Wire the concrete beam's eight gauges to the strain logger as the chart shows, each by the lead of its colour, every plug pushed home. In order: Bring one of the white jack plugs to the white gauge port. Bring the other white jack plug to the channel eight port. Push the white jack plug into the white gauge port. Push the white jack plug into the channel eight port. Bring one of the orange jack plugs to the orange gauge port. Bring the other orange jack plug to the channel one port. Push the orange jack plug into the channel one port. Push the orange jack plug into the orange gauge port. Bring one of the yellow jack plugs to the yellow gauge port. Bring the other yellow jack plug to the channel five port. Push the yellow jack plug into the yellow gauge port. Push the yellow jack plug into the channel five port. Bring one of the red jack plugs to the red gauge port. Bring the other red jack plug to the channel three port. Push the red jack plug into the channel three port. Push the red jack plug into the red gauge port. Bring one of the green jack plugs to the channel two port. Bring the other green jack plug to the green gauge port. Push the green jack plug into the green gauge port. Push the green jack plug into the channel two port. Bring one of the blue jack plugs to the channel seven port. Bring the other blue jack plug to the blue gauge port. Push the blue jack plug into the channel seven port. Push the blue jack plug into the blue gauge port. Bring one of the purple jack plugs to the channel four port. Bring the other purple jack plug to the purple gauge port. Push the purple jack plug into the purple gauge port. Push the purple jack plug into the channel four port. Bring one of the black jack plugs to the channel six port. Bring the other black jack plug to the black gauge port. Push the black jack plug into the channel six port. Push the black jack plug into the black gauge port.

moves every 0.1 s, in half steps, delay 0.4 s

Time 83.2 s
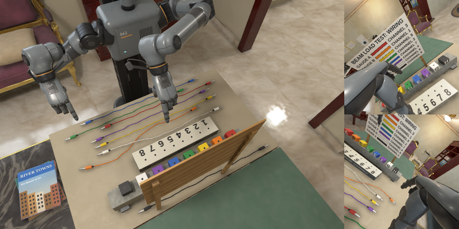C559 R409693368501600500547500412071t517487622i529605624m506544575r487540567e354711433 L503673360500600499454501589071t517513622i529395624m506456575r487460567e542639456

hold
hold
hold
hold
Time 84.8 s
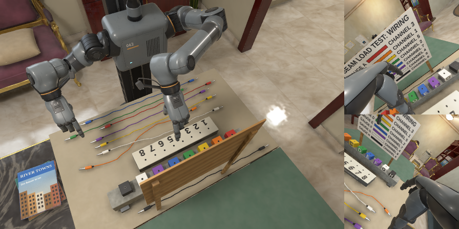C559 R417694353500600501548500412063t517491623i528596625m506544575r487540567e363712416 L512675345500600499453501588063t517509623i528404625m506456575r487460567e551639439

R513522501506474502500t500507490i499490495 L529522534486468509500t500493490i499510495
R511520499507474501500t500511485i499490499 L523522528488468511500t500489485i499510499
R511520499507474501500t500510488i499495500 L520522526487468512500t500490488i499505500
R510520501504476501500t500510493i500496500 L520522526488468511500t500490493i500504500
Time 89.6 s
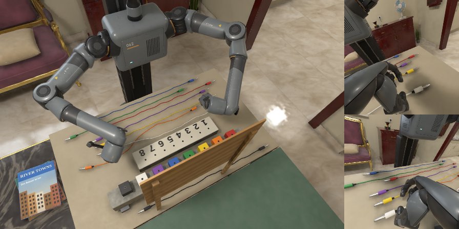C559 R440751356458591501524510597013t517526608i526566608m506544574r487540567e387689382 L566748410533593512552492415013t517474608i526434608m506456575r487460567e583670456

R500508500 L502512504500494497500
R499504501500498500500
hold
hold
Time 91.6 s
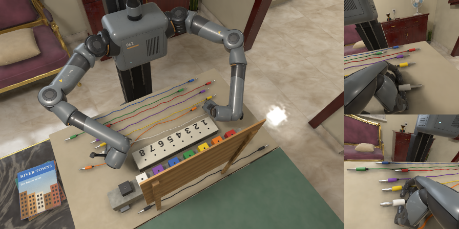C559 R435764353459591496509508599008t518529607i525563608m506544574r487540567e390690381 L573762414537591521565491424008t518471607i525437609m506456575r487460567e584678456

Rt499503500i500500501 Lt499498501i499504501
R499510499t499501500i500498499 Lt499502500i500500501
Rt500503499i500496498m500500498r500500498 Lt500499500i500502499m500500499
Rt500505498i499493497m500500497r500500497 Lt500495499i500505498m500500497r500500497
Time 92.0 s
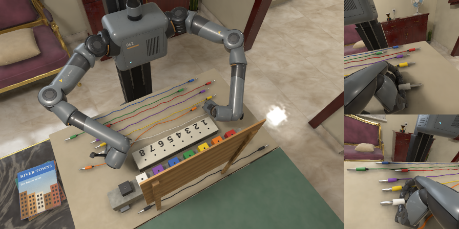C559 R435764354458591496509508599004t518531607i525559609m506544574r487540567e390690381 L573762414537591521565491424004t518470607i525442609m506456575r487460567e584678456

Rm500500497 Lt500493498i500506497
Rt500506499m500500497r500500497 Lt500494499m500500497r500500497
Rm500500497r500500497 Lt500494499m500500497r500500497
Rm500500497 Lm500500497r500500497
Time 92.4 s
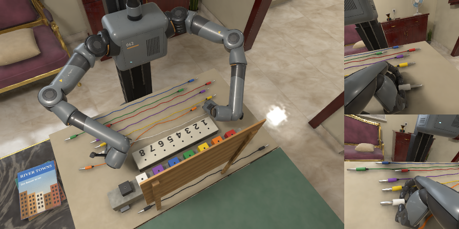C559 R435764354458591496509508599003t518531607i525557608m506544573r487540565e390690381 L573763415537591521565491424003t518470607i525444608m506456574r487460566e584678456

Rm500500497r500500497
Lm500500497r500500497
Rm500500497r500500497
hold
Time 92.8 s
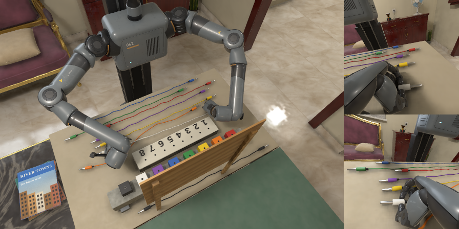C559 R435764353458591496509508599002t518532607i525557608m506544569r487541563e390690381 L573763414537591521565491424002t518469606i525444608m506456570r487460562e584678456

Lm500500497r500499498
Rm500501498r500501497
R499504499
Lm500499498r500499499
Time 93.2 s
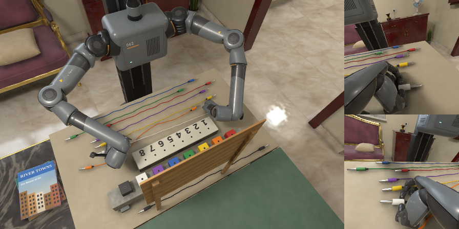C559 R435764353458591496509509599002t518532607i525557608m506544565r487541560e390690381 L573763414537591521565491424002t518469606i525444608m506456567r487460559e584678456

hold
R500504500
hold
hold
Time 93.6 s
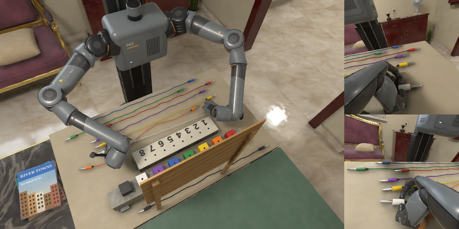C559 R434764353458591496509508599002t518532607i525557608m506545564r487542558e390690381 L573763414537591521565491424002t518469606i525444608m506456565r487459558e584678456

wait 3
R500502500 L500504500
R500492500e501486499 L500494500e499490499
R500474500e501470499 L500478500e499474499
R500458500r500501499e500460500 L500460500i500505499r500499499e500460500
R499448501t501503499i500496499e499454501 L499446501t501497499i500503499r500499500e501452501
R499448501i500497499m500499501r500500501e500452500 L499448501i500503499m500501502r500500501e500452500
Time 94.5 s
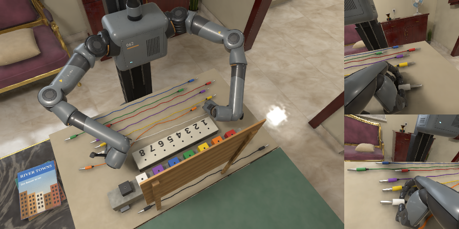C559 R434763353458591496509508599002t517532607i525557608m506545564r487542558e390689381 L573762414537591521565492424003t517469607i525444608m506455563r487458557e584677456

R500454500m500499502r500499502e500454500 L500456500m500501503r500501502e499456499
R500460500m500499503e500458500 L500460500r500501502e500458500
R500460500r500499502e500458500 L500458500m500500502r500501502e500458500
R500458500e500458500 L500458500e500458500
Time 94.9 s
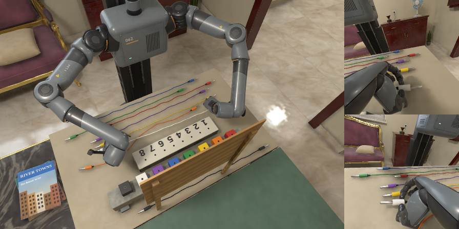C559 R434752353458591496509508599003t517532608i525557609m506545564r486543557e390679381 L573752414537591521565491424003t517469607i525444609m506455564r486457557e584667456

R500460500e500460500 L501460501e500460500
R500464500e500464500 L501466501e499464499
R500476500e503470500 L500476500e499472499
R500490500e503484500 Le498486496
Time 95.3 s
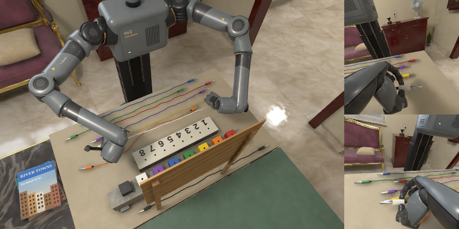C559 R434745353458591496509508599002t517532608i525557609m506544567r487542559e390672381 L573744414537591521565492424002t517469607i525444609m506456567r487458559e584660456

hold
hold
hold
hold
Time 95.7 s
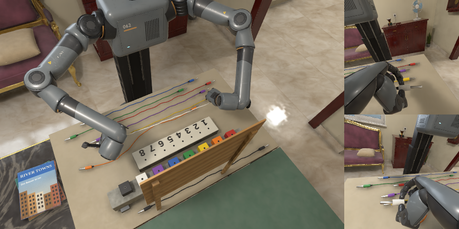C559 R434738353458591496509508599002t517532608i525557609m506544567r487542560e390664381 L573737414537591521565492424002t517469607i525444609m506456567r487458559e583652455

R503494500496502499500t501505498i500496498m500500501 L499496499496500502500t501495498i500504498m500500501r500500501
R505490497490504499500t501508496i499492496 L496492496493498505500t501492497i499507496
R508484494484506500500t502512495i499489494m500500499r500500499 L490488494488494508500t502488495i499511494m500500499r500500499
R512480492480510498500t502512495m500501498r500501498 L487486491482490511500t502488495m500500497r500499498
R516474491474512496500m500500497 L484482488477488514500r500499497
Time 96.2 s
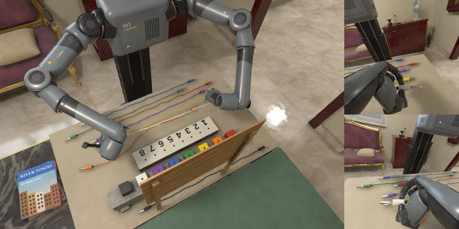C559 R434738353458591496509509599002t517532608i525557609m506544567r487542560e390664381 L573737414537591521565491424002t517469607i525444609m506456567r487458560e584651456

R518470489470512495500m500501498r500501498 L482480487474488517500t503488495m500499498
R519466488467512495500 L482480484473488519500t504487494i499511493m500499498
R520466486467512492500 L481480483473486519500
R522468485468512491500 L478480483473486519500t504488495i499511494r500500499
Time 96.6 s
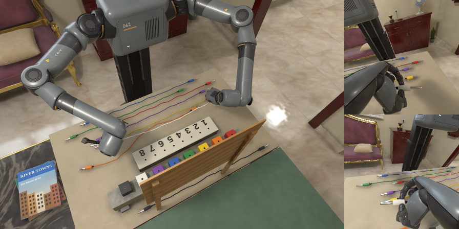C559 R437734351458590487515521597001t516533607i525556608m506544566r487542559e387660382 L570735412529595512569488429001t516468607i525445608m506456566r487458559e587649461

R523468483467510489500 L476480482473484519500t504487494i499511493
R523468483468508488500 L476480482473484519500t504485493i499514492
R523468483469508486500 L478480480473484519500t505482492i499516490
R524466482469508483500 L476480482473484519500t506480490i499517488
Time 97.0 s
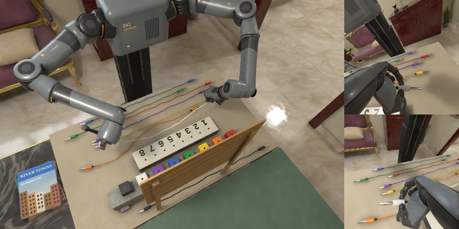C559 R441727348461587469525543587001t516533607i525556608m506545564r486543557e383655384 L566731408516599495578484439001t516467607i525445608m506455563r486457557e591648471

R523468480471508482500 L475480480476484518500t506478488i498519486
R523468480472506480500 L473480479476482518500t507476486i499521483
R524468479472504478500 L472480478476482518500
R526468477473504476500 L470480476476482518500
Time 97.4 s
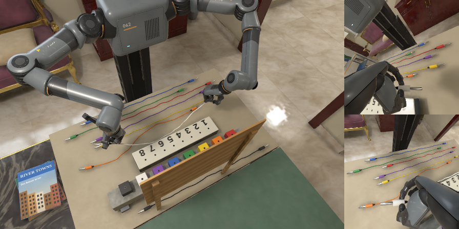C559 R447720343466580451536559572001t516533607i525556608m506545564r486543557e379651387 L560726403505597476587484453000t515467607i525446609m506455563r486458556e593648480

R524468479474506475500t504514493i499487493m500500499r500500499 L470480476476482518500
R526470477476506473500t504517492i499485491 L470480473476480518500
R527470476477504474500t505519490i499484489 L469480472476480518500
R527472476479504473500t504517492i499486491 L466480472477480517500
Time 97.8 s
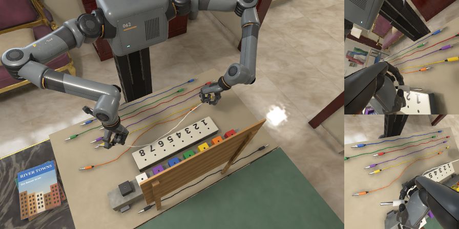C559 R452713338475574438548566558001t516533607i525556608m506545564r486543557e376649390 L555722398497592461593488465000t514466607i525446609m506455563r486458556e594649485

R527472476481504470500t505518490i499484489 L464480471478478518500
R527474476483504468500t506521489i499482487 L463480470478476518500
R527476476483504468500t506523487i498480485 L461480468478476515500
R527478473485506468500t506523486i498479484 L457480464478476515500
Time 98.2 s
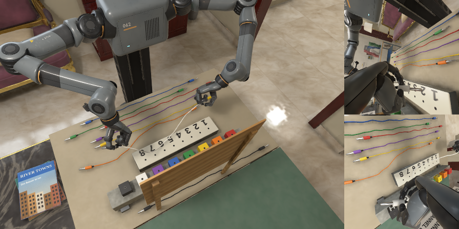C559 R458706333485565426563564544000t515533607i525555608m506545563r486543556e372646394 L548717391492583444598496481000t514466607i525446609m506455563r486458556e595651491

R527480473487506467500t507523486 L455482463480474514500
R530484473488506465500 L452482460481474512500
R528488474489506467500 L448482456481472512500
R527494473492506466500e501526496 L445482454482470511500
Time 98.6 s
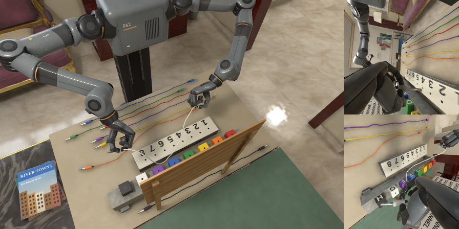C559 R465700327497556417580551532000t514534607i525555608m506545563r486543556e370646396 L539712383494570429600509500000t514466607i525446609m506455563r486458556e595657493

R527500473492508466500 L445486451482470508500
R527506473495508466500 L439490446483470504500
R527510476495510466500 L437498444485468502500e476530415
R523516477495510466500 L437508444486468498500e463538406
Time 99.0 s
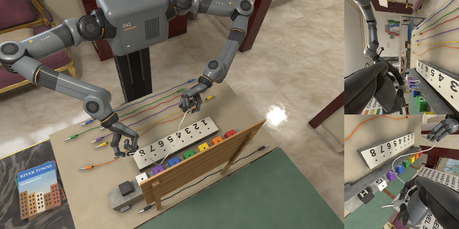C559 R472696321506550413592531524000t514535607i525555608m506545563r486543556e370651396 L529708374504560420596520519000t514466607i525446609m506455563r486458556e594664488

R519522479498510466500 L441520445487468494500e450546405
R516528482499512467500 L446534449490472491500
R513538485500512470500 L453548456492476491500
R509544487499510477500 L464554465494480492500t510477486
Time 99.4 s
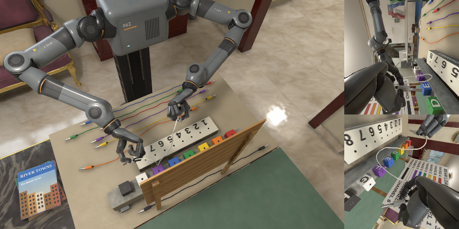C559 R478697316511545411598510517000t514535607i525555608m506545563r486543556e371662395 L518706363519552416590526536000t514466607i525446609m506455563r486458556e590668475

R509544490499506483500 L474556475495486493500
R507536493499504492500t509521488i499480485 L485546484497494495500
R504526496498502496500t508517491i499483488m500500499r500501499 L492532491t509478487i499520484e482514490
R503514497t508512494i499487492m500501498 L497516497t509481489i499519486r500499500
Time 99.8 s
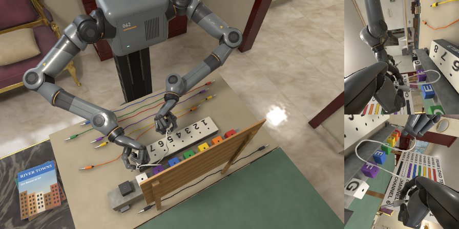C559 R482704311514542410598484508000t514535607i525555608m506545563r486543556e378691401 L507714351541544420580524554000t514466607i525446609m506455563r486458556e576682455

Rt507510495i499489493m500500499 L497504500500500500500t508485492i499515490m500500499r500499499
Lt507489495i499511493
Rm500500501r500500501
hold
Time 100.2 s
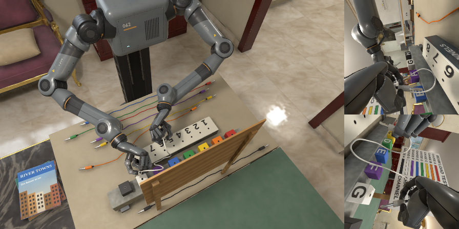C559 R483711309515541410597477505000t514534607i525555609m506545563r486543556e382699404 L505723348546541421578523558000t515466607i525445609m506455563r486457556e571687452

hold
hold
hold
hold
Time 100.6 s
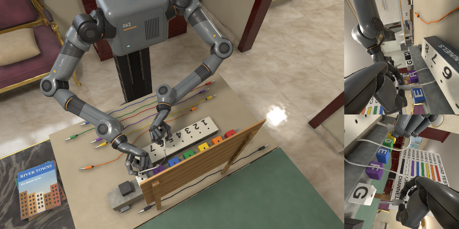C559 R483711309515540410597477505001t517532608i525555608m506545562r486544556e382699404 L504723348546541421578523558001t518468608i525445609m506455562r486457555e571687452

R501502501501500496500
R501506501501500493500
R500510500499500489500
R500512500499500483500
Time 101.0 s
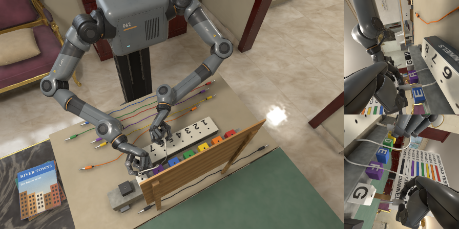C559 R483711309515540410597477506001t517532608i525555608m506546563r486544556e382699404 L504723348546541421578523558001t518468608i525445609m506455562r486457555e571687452

R500514500499500480500
R500512500497500482500
R500510500498500485500
R501508501498500490500
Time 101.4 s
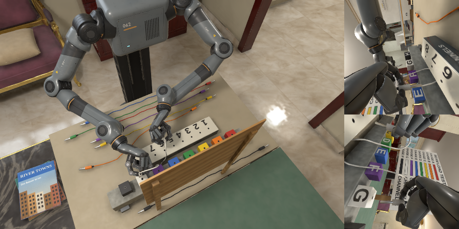C559 R483713309518539410595469505001t517532608i525555608m506546563r486544556e385706408 L504723348546541421578523558001t518468608i525445609m506455562r486457555e571687452

R501504501498502496500
hold
hold
R500502500500498500500
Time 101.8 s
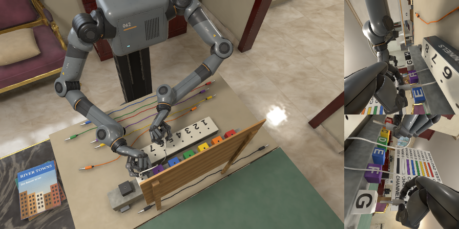C559 R484715309522536409591459506001t517532608i525555608m506546563r486544556e389712414 L504723348546541421578523558001t518468608i525445609m506455562r486457555e571687452

hold
R501506499
R501510499
R500514500
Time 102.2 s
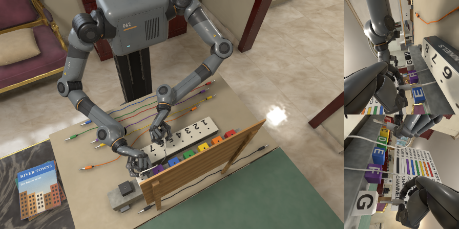C559 R484716309522535409591458506001t517532608i525555608m506546563r486544556e391714415 L504723348546541421578523558001t518468608i525445609m506455562r486457555e571687452

R500518503
R499518504
R499516504
R500518503
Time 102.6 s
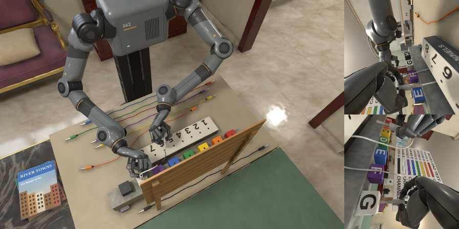C559 R484718309523536409590458506001t517532608i525555608m506546563r486544556e392714415 L504723348546541421578523558001t518468608i525445609m506455562r486457555e571687452

R499522501501500499500t503513494m500499501r500499500
R499522499t503516493i499486492
R500516500t504519491i499484490
R500514500t505520489i499482488 L501500499
